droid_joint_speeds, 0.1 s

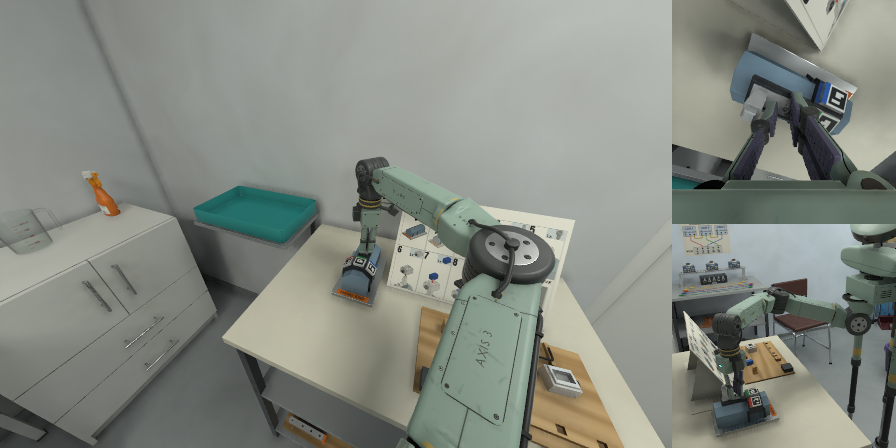R joints 23 107 -92 74 -73 93 117, 809 154 919, 0 0 -100, -92 -40 0, 16. Torso joints 609. Base. Camera 239 33 1361, 79 31 -53, 37 -93 0

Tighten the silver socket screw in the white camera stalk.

[-0.04, 0.11, 0.07, -0.14, 0.08, 0.14, -0.06, 0.87, 0.001, 0.000, 0.000, 0.00]
